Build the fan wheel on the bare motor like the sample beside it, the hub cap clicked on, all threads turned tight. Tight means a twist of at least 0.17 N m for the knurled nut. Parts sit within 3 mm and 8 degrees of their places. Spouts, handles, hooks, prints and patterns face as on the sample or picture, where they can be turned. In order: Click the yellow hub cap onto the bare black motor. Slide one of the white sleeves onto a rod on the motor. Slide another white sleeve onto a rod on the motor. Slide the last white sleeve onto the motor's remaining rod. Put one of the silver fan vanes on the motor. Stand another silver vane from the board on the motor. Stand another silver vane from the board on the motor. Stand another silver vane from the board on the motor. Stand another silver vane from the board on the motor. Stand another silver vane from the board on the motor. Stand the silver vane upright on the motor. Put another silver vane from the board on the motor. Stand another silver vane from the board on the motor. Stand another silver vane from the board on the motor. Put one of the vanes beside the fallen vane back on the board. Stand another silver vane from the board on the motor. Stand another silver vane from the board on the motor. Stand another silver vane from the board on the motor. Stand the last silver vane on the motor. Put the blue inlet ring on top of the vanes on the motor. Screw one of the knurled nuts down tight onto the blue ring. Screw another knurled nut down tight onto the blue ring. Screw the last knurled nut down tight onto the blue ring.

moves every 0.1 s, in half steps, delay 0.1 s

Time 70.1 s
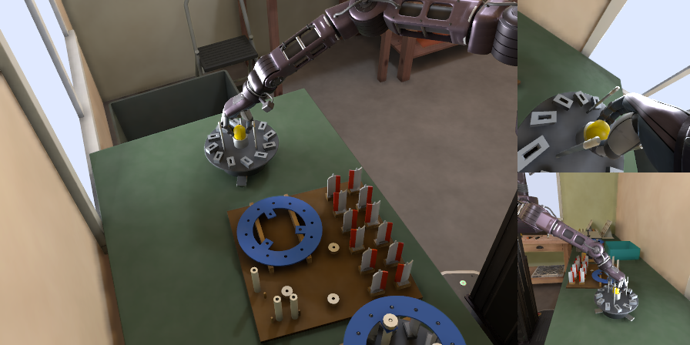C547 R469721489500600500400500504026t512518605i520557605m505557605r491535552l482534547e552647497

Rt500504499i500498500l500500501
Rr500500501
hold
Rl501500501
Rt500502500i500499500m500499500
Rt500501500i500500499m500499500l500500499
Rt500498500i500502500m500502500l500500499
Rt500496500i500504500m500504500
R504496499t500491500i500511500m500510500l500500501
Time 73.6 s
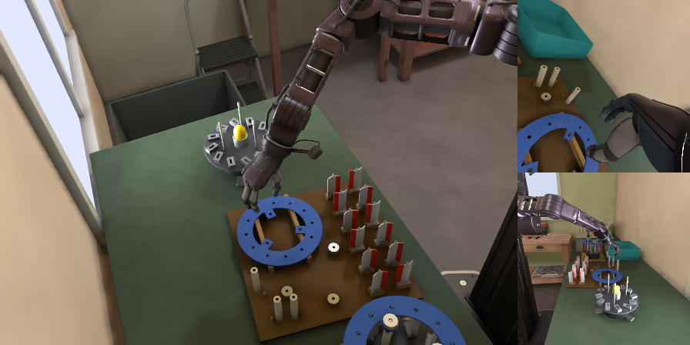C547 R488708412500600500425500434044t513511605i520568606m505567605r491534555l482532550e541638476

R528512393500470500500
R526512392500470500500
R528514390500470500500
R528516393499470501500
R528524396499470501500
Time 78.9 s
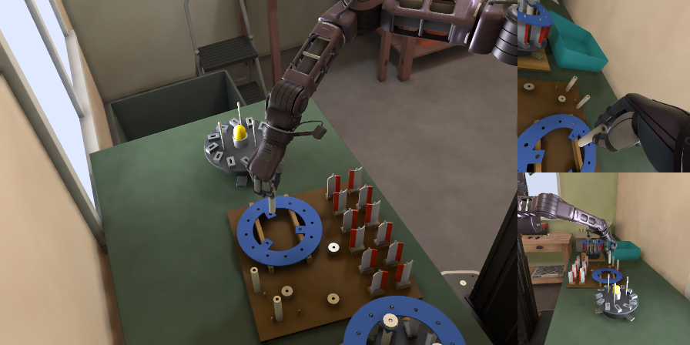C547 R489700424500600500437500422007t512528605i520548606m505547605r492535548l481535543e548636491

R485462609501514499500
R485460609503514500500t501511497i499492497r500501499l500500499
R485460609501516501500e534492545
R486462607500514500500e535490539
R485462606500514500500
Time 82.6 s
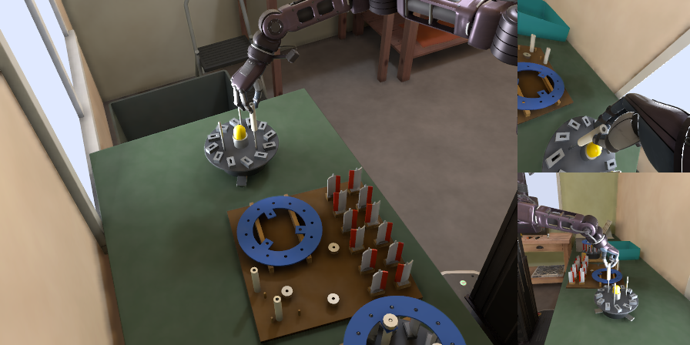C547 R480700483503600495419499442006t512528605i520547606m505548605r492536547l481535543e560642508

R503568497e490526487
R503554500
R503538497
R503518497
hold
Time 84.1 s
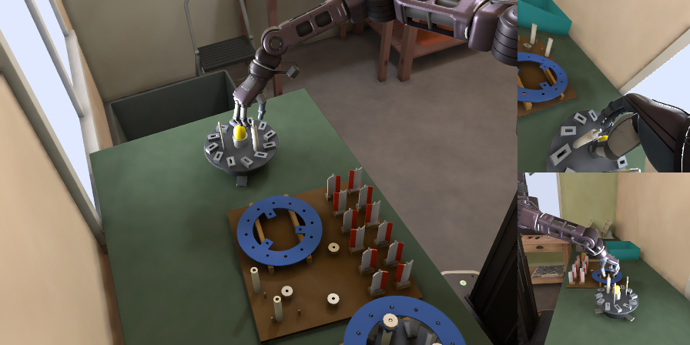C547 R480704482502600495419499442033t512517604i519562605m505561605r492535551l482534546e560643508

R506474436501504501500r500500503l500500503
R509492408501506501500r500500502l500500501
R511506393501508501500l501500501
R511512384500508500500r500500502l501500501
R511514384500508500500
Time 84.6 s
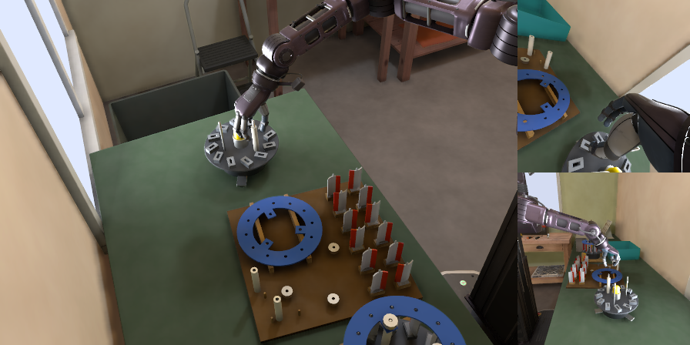C547 R482703460501600496416499446033t512517604i520562605m505562605r492534554l482533549e557640504

R511514387500508500500r500499501l500500501e461472448
R511514387501508501500e455472438
R512512389501508501500e458486435
R512516389501508499500e463500436
R511516390501508499500e465504429
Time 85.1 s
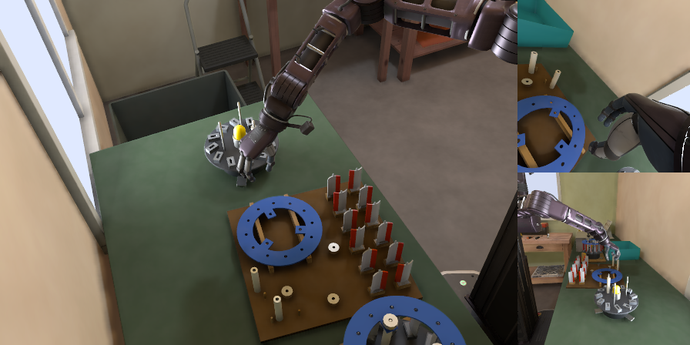C547 R484707431501600498412500452033t512517604i520562605m505562605r492534555l482533550e546636488

R511512387501508501500
R512512389501508501500
R511512387501508501500
R512514389500508500500e478516410
R512514389500506500500e482516403
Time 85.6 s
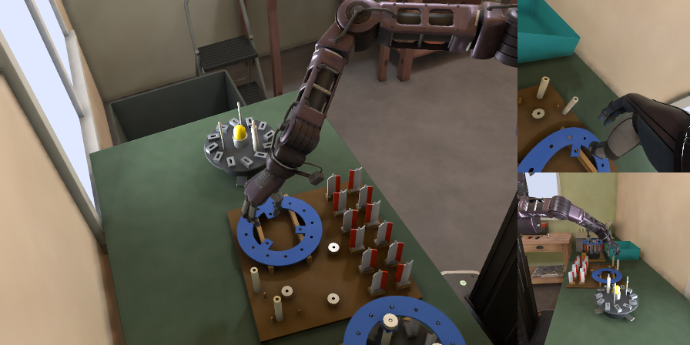C547 R487711402501600499409500458033t512517604i520562605m505562605r492534555l482533550e539639466

R511514390501506501500
R512516389501508501500
R511518390501508501500
R511524396501506501500e515530394
R509532425500504503500e516532418
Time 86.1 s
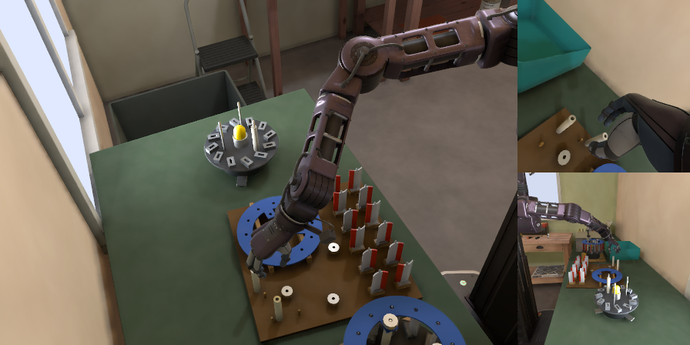C547 R490716374501600500407501464033t512517604i520562605m505562605r492534555l482533550e539646439

R507536458e514528448
R503524483e508518473
Re503508492
hold
R503500500500502500500
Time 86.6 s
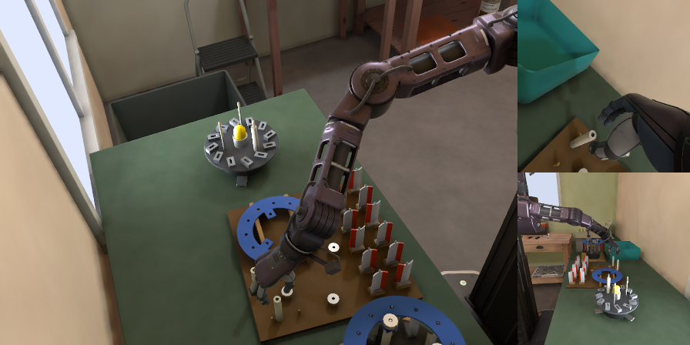C547 R490721368500600500407500464033t512517604i520562605m505562605r492534555l482533550e541650432

R503500500
hold
hold
hold
R501514499500498500500t500505500i500495500m500496500
R503532497
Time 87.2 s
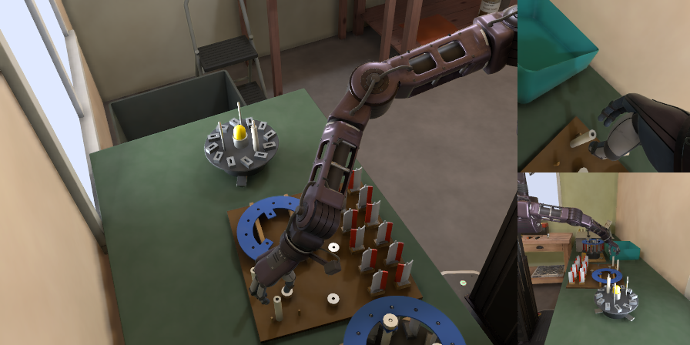C547 R490722368500600500406500465031t512518604i520561605m505561605r492534555l482533550e542651432

R503538497t500505500i500495500m501496500
R503530497t500504500i500495500m501496500
R504516499t500504500i500495500m500496500
Rt500504500i500495500m500495500
R503500500t500504500i500494500m500495500
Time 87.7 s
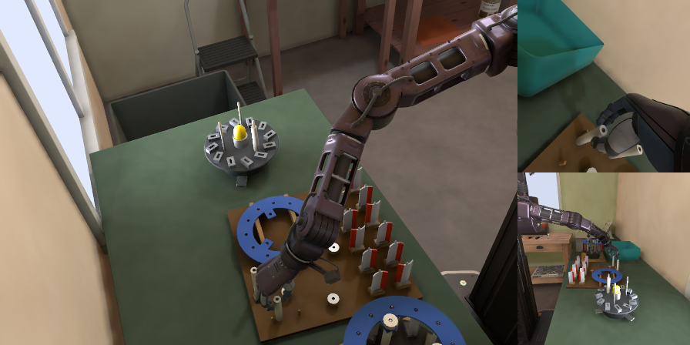C547 R490729368500600500407500465016t512525604i520552605m505554605r492534555l482533550e543655430

Rt500504500i500494500m500495500
Rt500505500i500494500m500495500
Rt501500500i500498500m500495500
Rt501502499i500497499m500499500
Rt501507498i499496498m500499499
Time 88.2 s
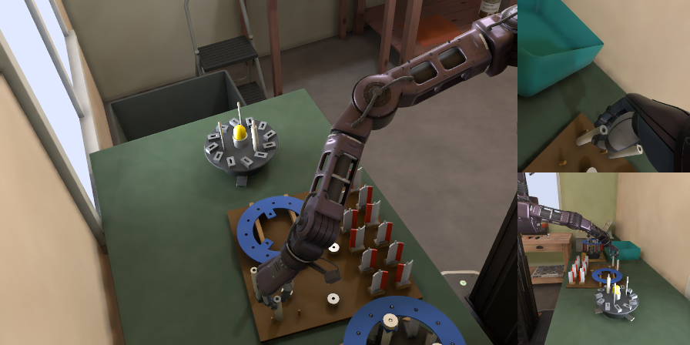C547 R490729368500600500407500464009t513526605i520547606m506548606r492534555l482533550e543655430

Rt501512496i499495498m499498498r500500498l500500498
Rm499497498l501500498
Rt501510497i499495498m500496498r500500497
R501494499t501508498i498494498l501500498
R501478499r500500498
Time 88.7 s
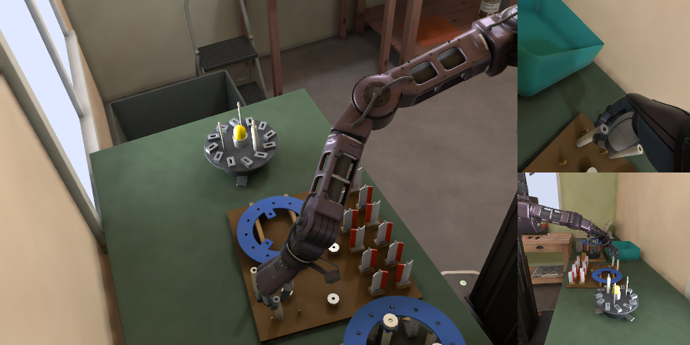C547 R490729368500600500407500464007t512528604i520547606m505549605r492533552l483533547e543655430

R503458503
R501448524500502500500t501509497r500500498l500500498
R495446549500506500500e482452556
R491452578500510500500e481452573
R488460597500512500500r500501498l500501498e485456586
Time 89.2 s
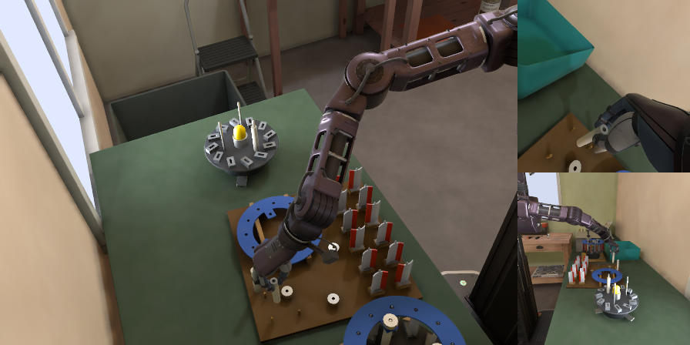C547 R489717377500600500405500468007t512528604i520547606m506548605r492533550l482533545e539645441

R486464607501512499500
R486466607501512499500
R488468606500512500500
R488468606500512500500t501509498r499501499l500501499e511474587
R488468606500512500500e517472584
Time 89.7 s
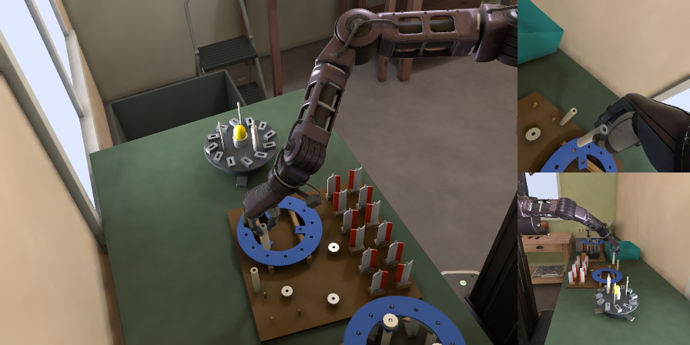C547 R484708406500600500402500479007t512528604i520547606m506548605r492534548l482534543e539638465

R488466606501512499500e521474580
R486466607501512499500e525480578
R486468607501512499500e527484571
R486468607501512501500r500501499e530486569
R488468606501512501500e533490566
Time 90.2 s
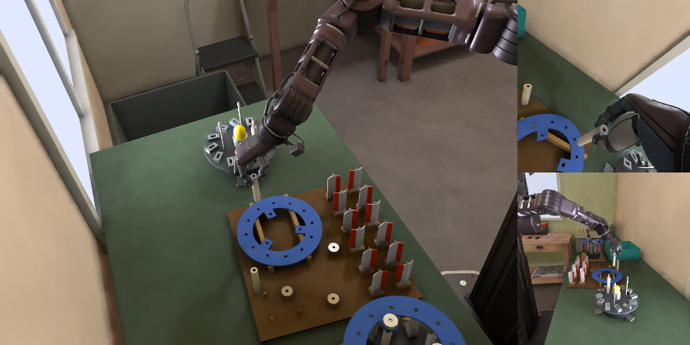C547 R480700434500600500401500489007t512528605i520547606m506548605r491535547l482535543e545632485

R488468606500512500500e534494562
R486466607500514500500e534494556
R486466607500514500500e533492549
R488466606501512499500
R488468606503512500500
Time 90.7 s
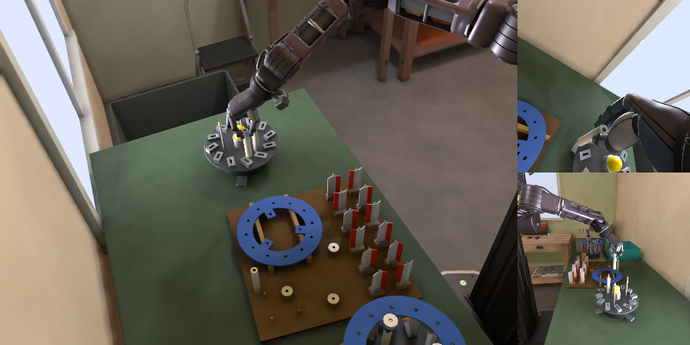C547 R476692462500600500400500501007t512528605i520547606m506548605r492536547l482535543e553631499

R488468606501512501500
R486466607501512501500
R486466604500512500500
R486470607500514500500
R488480600500512500500e507502507
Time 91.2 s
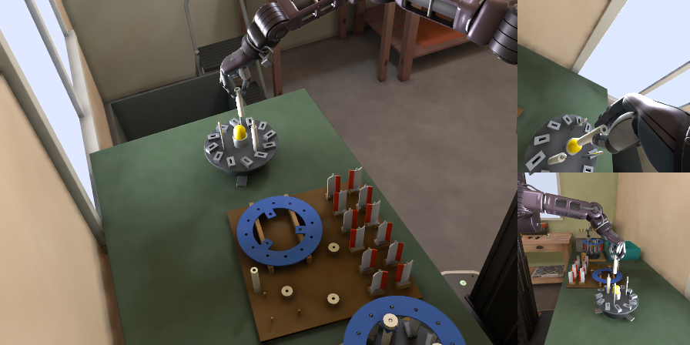C547 R471684490500600499401500512007t512528605i520547606m506548605r492536547l482535542e559632506

R493500576501510501500e503502503
R495516547
R498516518
R500506503
hold
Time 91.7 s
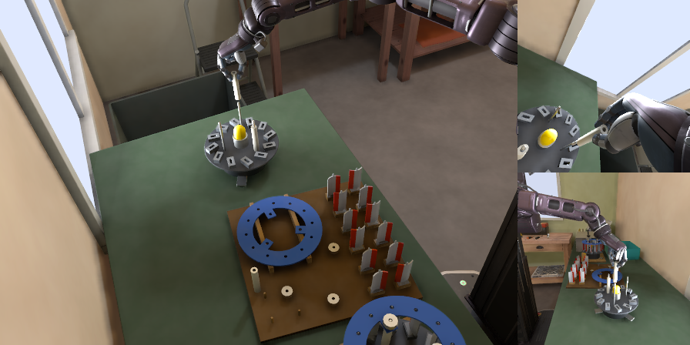C547 R469686502500600500401500516007t512528605i520547606m506548605r492536547l482535542e559633506

hold
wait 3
R504504496
R506508494497500500500
R506508494
R503506497
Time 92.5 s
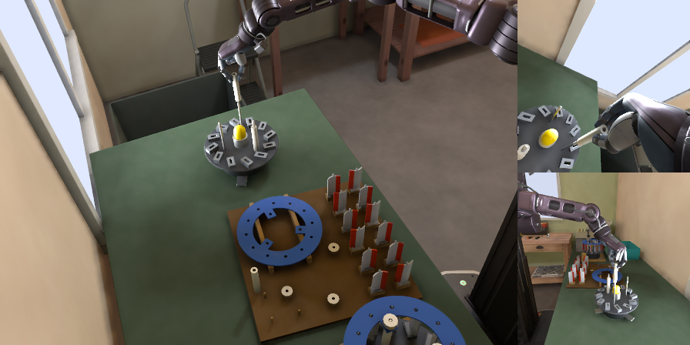C547 R470687501500600499401500516007t512528605i520547606m506548605r492536547l482535542e559633507

R501504499
R501504499
R501504499
R501504499
R501504499
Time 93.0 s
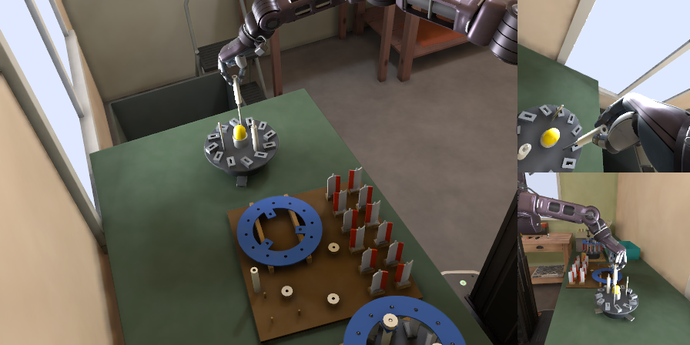C547 R469689502500600499401500516007t512528605i520547606m506548605r492536547l482535542e559634506

R503506497
hold
R504502499
hold
hold
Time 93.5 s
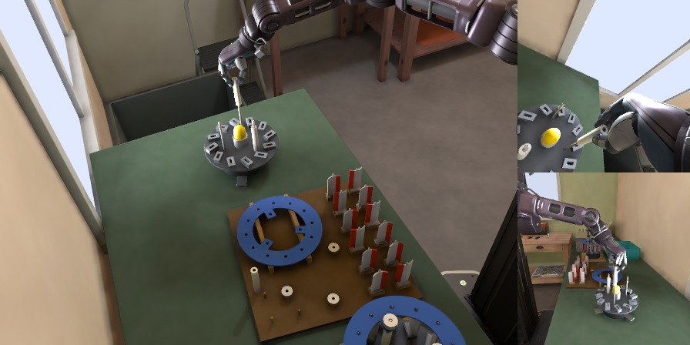C547 R469690502500600499401500516007t512528605i520547606m506548605r492536547l482535542e559634506

R503498497
Ri500495498
hold
hold
R503518497500500503500
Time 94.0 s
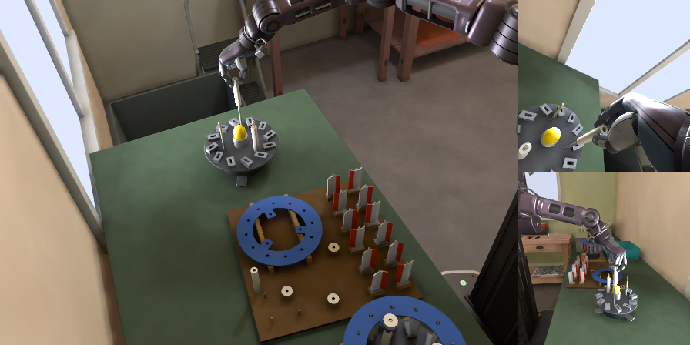C547 R469690502500600499401500516007t512528605i521547605m506548605r492536547l482535542e559634506

R503542497
R503560497
R501568499
R503572497
R503568497
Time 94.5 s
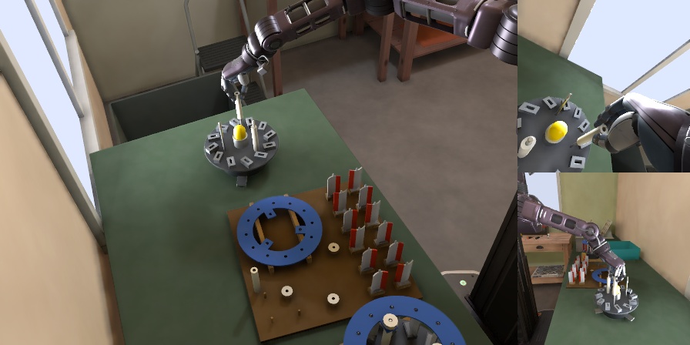C547 R469706501499600499401499516007t512528605i521547605m506548605r492536547l482535542e557640504

R503552497
R503536497
R503518497
hold
Rt502507498i499497499m499498499r500500501l500500501
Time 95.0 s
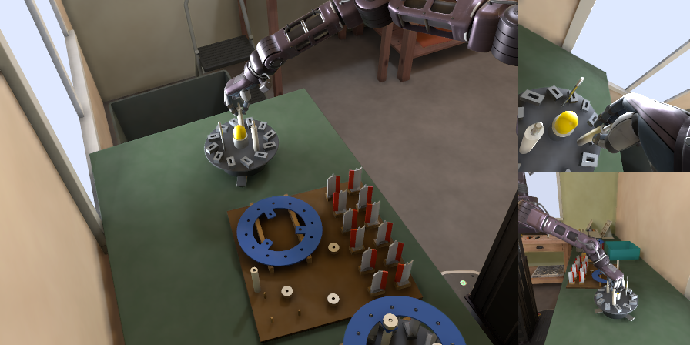C547 R469714501499600498401499516007t512528605i521547605m506548605r492536547l482535542e555645502

hold
Rr500500501
Rt501503499i499498499m500499499
R501496499t499500500i500499500m501500500r500500499l500500499
Rt500498500i500502500m501502500
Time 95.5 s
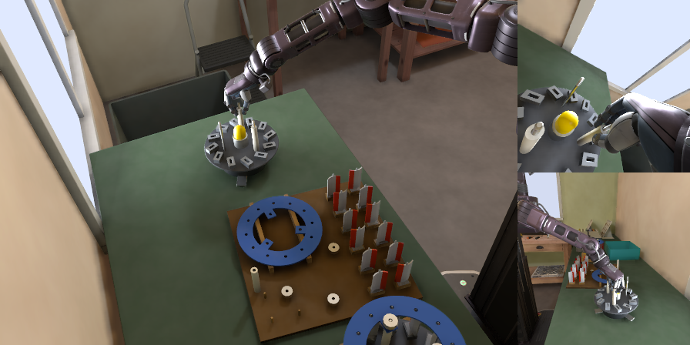C547 R469714501499600499401499516008t512527605i521547605m505549605r492536548l482535543e555645502

R503496497t500496500i500504500m500504500
R503484497t500490500i501513500m500511500r500500501l500500501e501488501
R504466499t501490500i500513500m500511500r500498503l501498504e504478507
R504450499t501494500i499509500r500499505l500499503
R504444499r500499503l501499505
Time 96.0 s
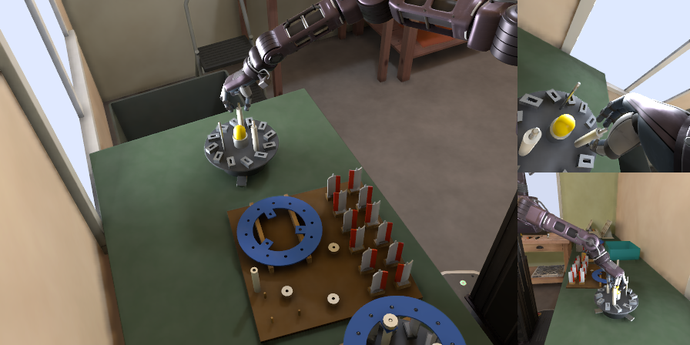C547 R469708501499600499401499516031t513517605i521561606m505561605r492534550l482534545e556641504

R503446480500498500500r500500502
R505454451500494500500r500500502l501499503
R507472421500490500500l500500501
R509492400501488499500r500500502l500500501
R509506388501486499500r500500502l500500501
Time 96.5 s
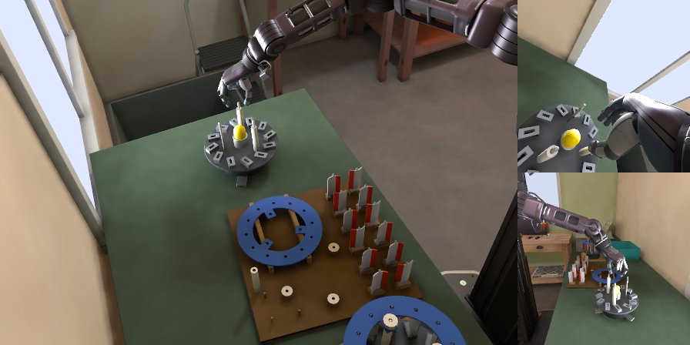C547 R471700487499600499401499510032t513517605i520562606m505562605r492534553l482533549e557636504

R510512383500486500500
R509514386500486500500r500500501
R509516386500484500500r500500501
R509514386500484500500
R510514383500484500500
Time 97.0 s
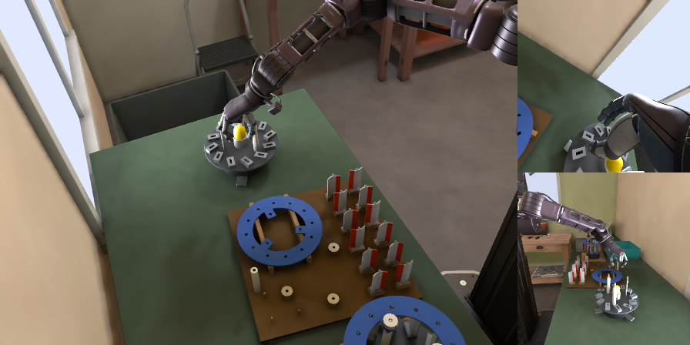C547 R473703458499600499400499497032t513517605i520562606m505562605r492534555l482533550e550637495

R509514386500486500500
R509516386500486500500e469502439
R509514386500486500500
R509512386500484500500
R511514387500484500500
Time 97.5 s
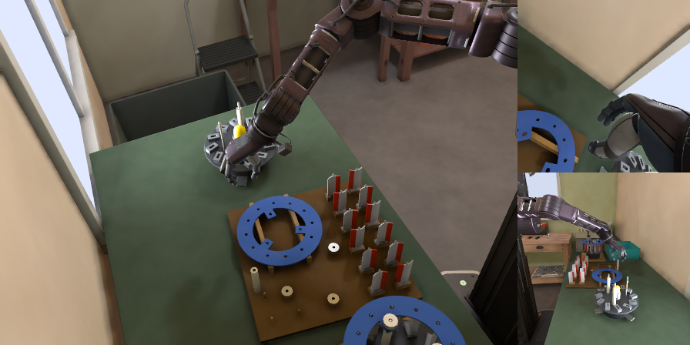C547 R475708428500600500401499483032t513517605i520562606m505562605r492534556l482533550e542639478

R511514387500486500500
R511514384500486500500e482512415
R509514386500486500500e486514413
R508520387500484500500e492522411
R511530393500486500500e496532407
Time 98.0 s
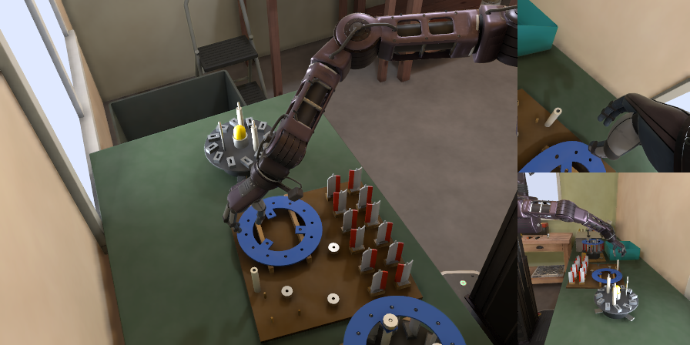C547 R477712399500600500404500471032t513517605i520562606m505562605r492534556l482533550e538643456

R508536412500488500500
R507544446
R505538476500496503500
R503518494
hold
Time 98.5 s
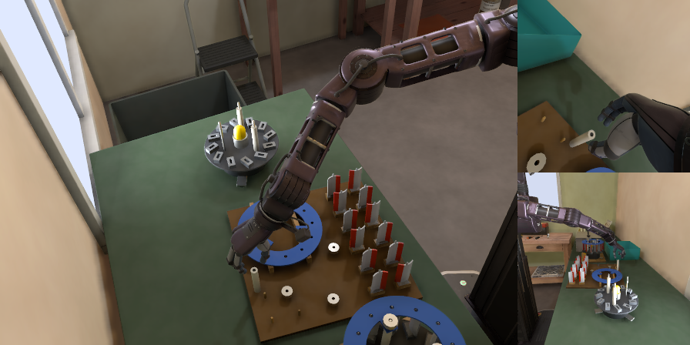C547 R479721386500600500406500465032t513517605i520562606m505562605r492534556l482533550e539651443

hold
hold
hold
R503516497t500506500i500494500m500496501
R503532497
R503538497t500505500i500494500m500495500
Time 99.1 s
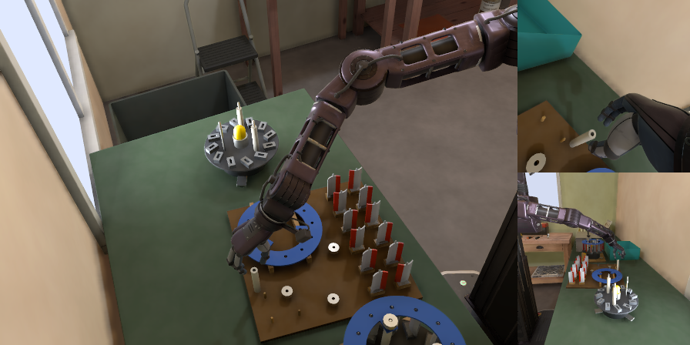C547 R479723386500600500406500465027t513520605i520559606m505560606r492534556l482533550e540653442

R503530497t500505500i500494500m500494500
R503516497t500504500i500494500m500494500
Rt500504500i500494500m500494500
Rt500505500i500494500m500494500
Rt500505500i500493500m500494500
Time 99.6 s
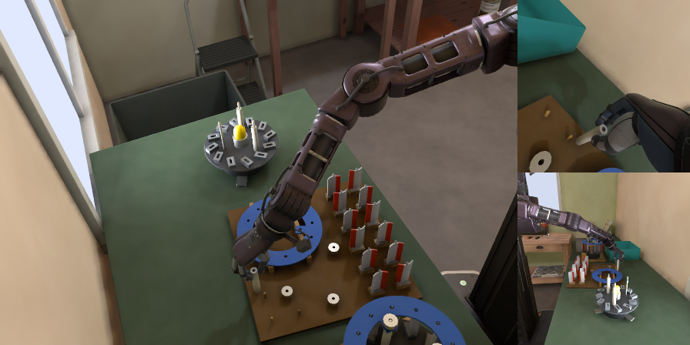C547 R479729386500600500406500465012t513526605i520550606m505551606r492534556l482533550e540656441

Rt500500499i499499499m500494499
R503500500t500505498i499496498m500498498
Rt501511497i499495498m500498498r500500498l500500499
Rt501514496i499494498m499498498l500500498
Rt501512497m499496499r500500497l501500498
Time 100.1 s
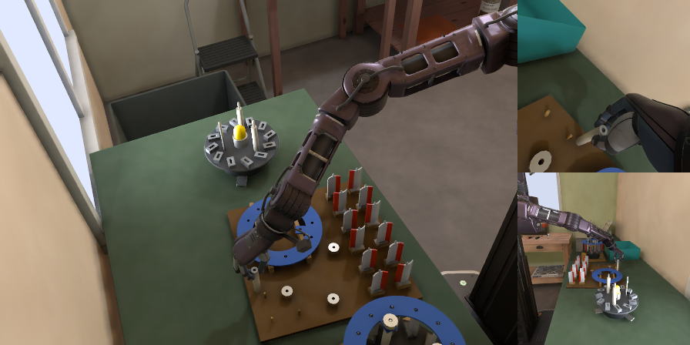C547 R479729386500600500406500465008t512527605i521548606m506548605r492534555l482533550e540656441

Rl501500498
Rt502510497i498493498m500495498r500500498l501500498
R501496499
R501480499m500496498r500500498l500500498
R501462499500502500500
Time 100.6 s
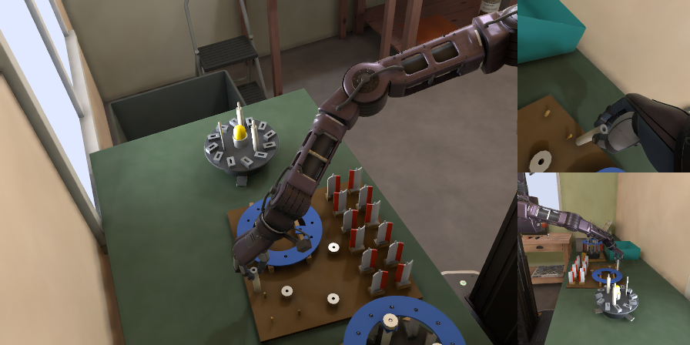C547 R479728386500600500406500465007t513528605i521548606m505548605r492534552l483533547e540655441

R504444499500506500500t500510497r500500498l500500498
R504438499500508500500e491456511
R504438499500512500500r500501498l500501498e494454508
R503450500500514500500e494466500
R503470500501510499500
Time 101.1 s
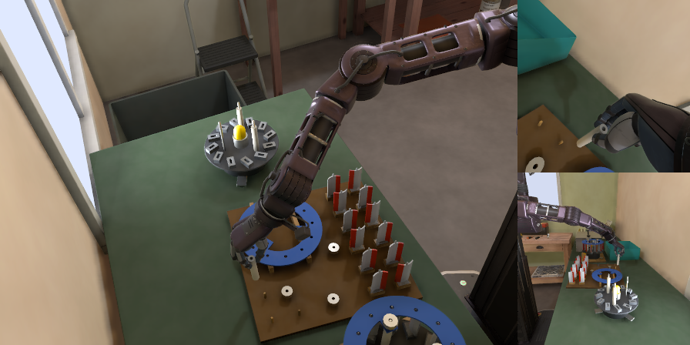C547 R479714386500600500404500472007t513528604i521548606m505548605r492534549l482534544e538645444

hold
R503496497r499501499l500501499
R503498497
hold
B500496498
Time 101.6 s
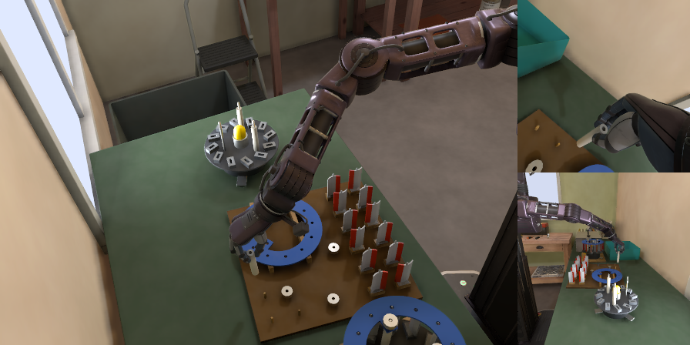C547 R479712386500600500403500474007t513528604i521548606m505548605r491535547l482535543e538644444

B501487492
B503473483
B504461475
B504452470
B504448468
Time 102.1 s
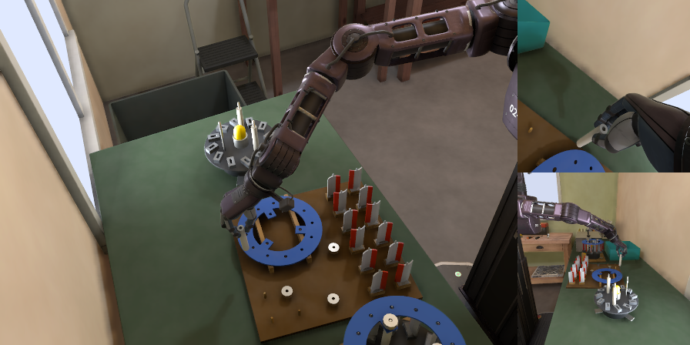C547 R470712411500600501402500481007t513528604i521548606m505548605r491535547l482535543e534644466

R504498502499500501500 B504450469
B504456472
B503465478
B502477486
hold
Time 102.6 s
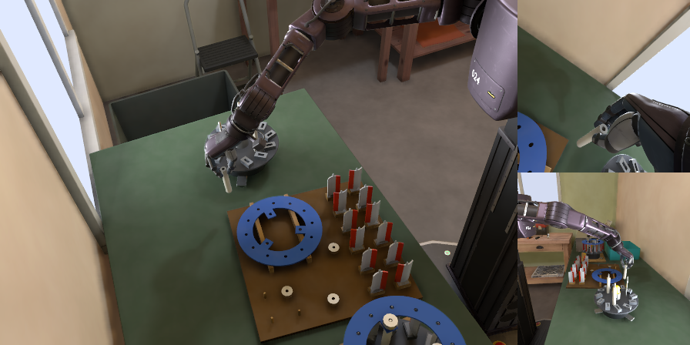C547 R461712449500600500400500490007t513528604i521548606m505548605r491535547l482535543e530644496

hold
hold
hold
hold
hold
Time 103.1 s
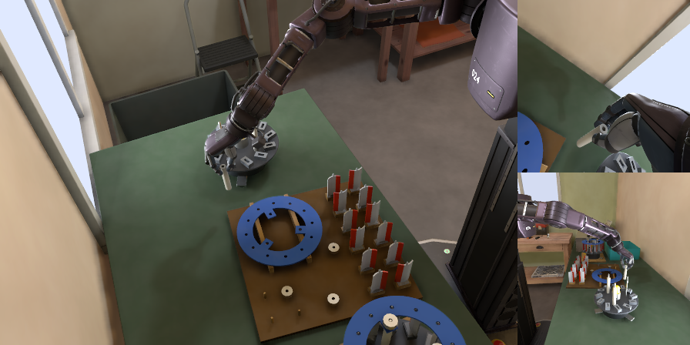C547 R461712448500600500400500491007t513528604i521548606m505548605r491535547l482535543e530644496

hold
hold
R503494500
R501480518t499509497i498492497m500497499r500501499
R498460541
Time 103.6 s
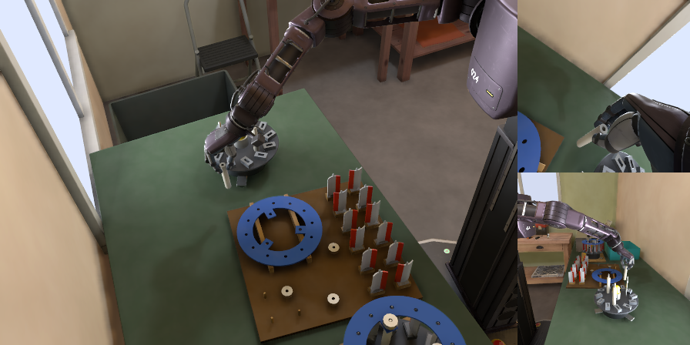C547 R461711449500600500400500490007t513528604i521548606m505548605r491536547l482535543e530644498

R496440562
R497430575
R497424581
R495422582e520458564
R494424583e523458558
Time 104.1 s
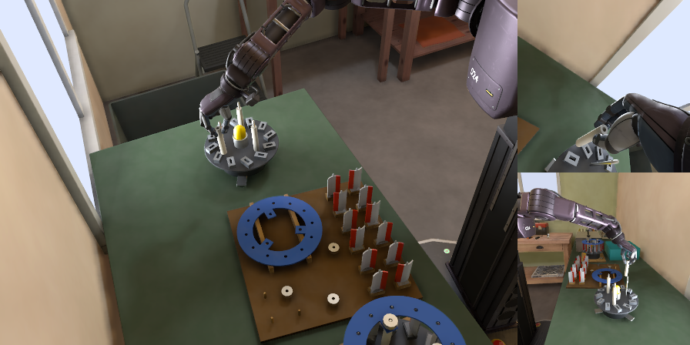C547 R459693469500600500400500491007t511528604i520547606m505548606r491536547l482535542e533634514

R495434579
R499464562t502510497
R498494541
R500508517
R501504504
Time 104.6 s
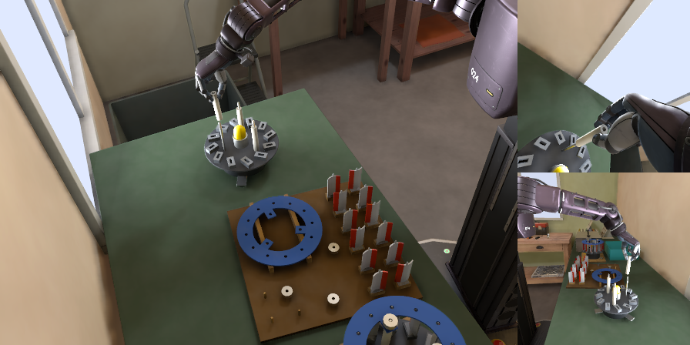C547 R458686483500600500400500490007t512528604i520547606m505548606r491536547l482535542e536630523

hold
hold
hold
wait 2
R504504496500500506500
R506508497500500508500
